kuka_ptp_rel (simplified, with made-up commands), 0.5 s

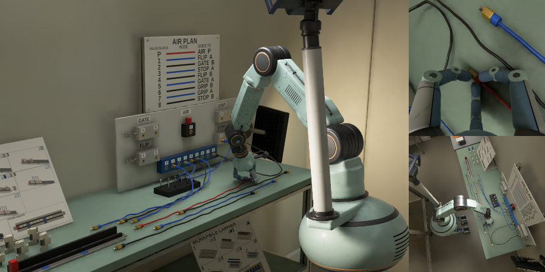R joints 10 37 109 117 -33 129, 460 -215 4, 7 -52 -85, -11 84 -53, 14, tips 0 -19 133, 13 5 132, -12 4 133. Torso joints 275. Base. Camera -790 1548 659, 63 -74 -21, -76 -65 1

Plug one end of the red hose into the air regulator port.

PTP_REL {A1 -0.38, A2 -2.64, A3 0.99, A4 2.28, A5 -0.93, A6 -2.36}
GRIP(0.0)
SET_thumb({thumb_x 0.0, thumb_y 4.1, thumb_z -3.2})
SET_index({index_x -2.6, index_y -0.9, index_z -3.7})
SET_middle({middle_x 2.3, middle_y -0.5, middle_z -2.7})
